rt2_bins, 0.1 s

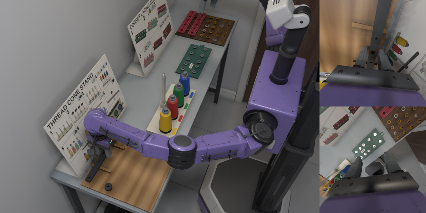R 446 -359 311, 15 -9 -99, -49 -87 0, 64. L 616 412 38, 0 -1 -100, 100 1 0, 33. Base. Camera 123 988 1131, 26 -61 -75, -92 -39 0

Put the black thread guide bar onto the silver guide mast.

0 128 128 128 128 128 128 81 128 127 128 129 127 128 165 128 128 128
